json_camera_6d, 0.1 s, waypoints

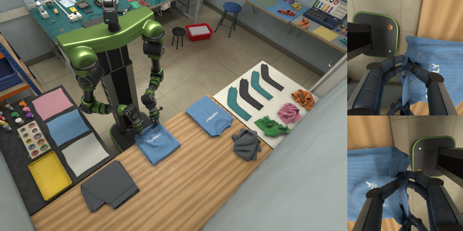R -263 132 1453, -7 54 84, -65 -66 37, 0, tips 0 -6 142, 12 8 144, -12 7 144. L -150 50 1514, -5 54 84, 66 65 -38, 0, tips 0 6 142, 12 -9 145, -12 -7 144. Base. Camera 2160, 7 -54 -84
{"right": {"position": [-0.263, 0.132, 1.453], "rotation": [-0.755, 0.523, -0.396, -0.652, -0.661, 0.371], "gripper": 0.000, "thumb": [0.000, -0.006, 0.142], "index": [0.012, 0.008, 0.144], "middle": [-0.012, 0.007, 0.144]}, "left": {"position": [-0.150, 0.050, 1.514], "rotation": [0.750, -0.531, 0.394, 0.659, 0.649, -0.379], "gripper": 0.000, "thumb": [0.000, 0.006, 0.142], "index": [0.012, -0.009, 0.145], "middle": [-0.012, -0.007, 0.144]}, "base": [0.000, 0.000, 0.000]}

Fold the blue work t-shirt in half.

{"right": {"position": [-0.269, 0.132, 1.462], "rotation": [-0.756, 0.522, -0.395, -0.651, -0.661, 0.372], "gripper": 0.000, "thumb": [0.000, 0.008, 0.134], "index": [0.012, -0.004, 0.139], "middle": [-0.012, -0.006, 0.138]}, "left": {"position": [-0.155, 0.049, 1.523], "rotation": [0.751, -0.529, 0.396, 0.658, 0.653, -0.375], "gripper": 0.000, "thumb": [0.000, -0.008, 0.134], "index": [0.012, 0.006, 0.138], "middle": [-0.012, 0.005, 0.138]}, "base": [0.000, 0.000, 0.000]}
